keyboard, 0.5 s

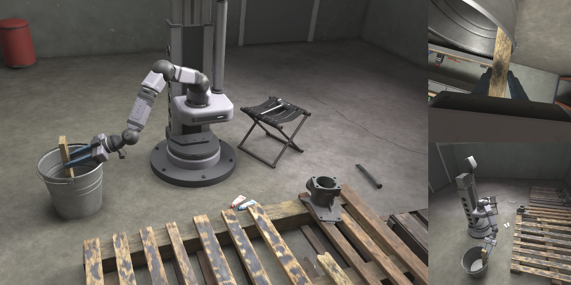R -555 892 1282, -92 38 -14, 20 13 -97, 45. Camera 1221, 2 52 85, 100 -4 0

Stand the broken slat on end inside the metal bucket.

> s1 z21
